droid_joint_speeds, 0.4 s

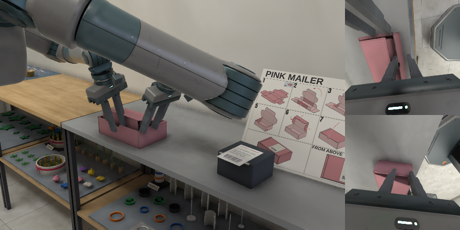R joints 54 45 -73 114 -105 68 -27, 508 -114 73, 0 44 -90, -100 0 0, 44. L joints 63 14 -92 121 48 -100 15, 450 -20 71, 27 0 -96, -96 -2 -27, 31. Torso joints 760. Base. Camera -244 -877 492, 71 62 -33, 66 -75 1

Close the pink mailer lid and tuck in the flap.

[0.11, -0.01, 0.05, 0.07, 0.08, 0.10, 0.06, 0.66, 0.00, 0.00, 0.00, 0.01, 0.00, 0.00, 0.01, 0.76, 0.000, 0.000, 0.000, 0.000]
